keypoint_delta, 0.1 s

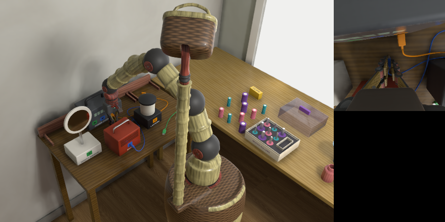R -267 1417 1516, 0 100 0, 77 0 63, 8. Base. Camera 2221, 1 65 76, 100 -2 0

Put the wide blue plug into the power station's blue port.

R499503500479500483523499519 B500500500
